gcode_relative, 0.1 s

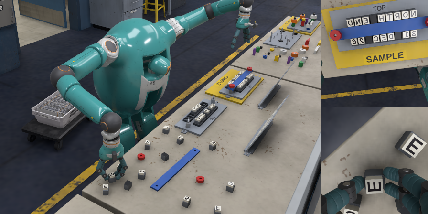R 452 -545 35, -2 -1 -100, 40 92 -1, 23, tips 0 -21 146, 12 19 147, -12 20 147. L 276 517 248, 1 0 -100, 3 -100 0, 126, tips 0 75 145, 12 -74 147, -12 -74 147. Base. Camera 1284 -1199 954, -58 63 -51, 72 70 4

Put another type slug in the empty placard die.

T1 G91 G1 X-0.9 Y6.5 Z17.6 A0.0 B0.0 C0.0 S6.6
T1 M100 (thumb) 0.0 2.8 -1.2
T1 M100 (index) 0.0 -2.3 -1.0
T1 M100 (middle) 0.0 -2.0 -1.2
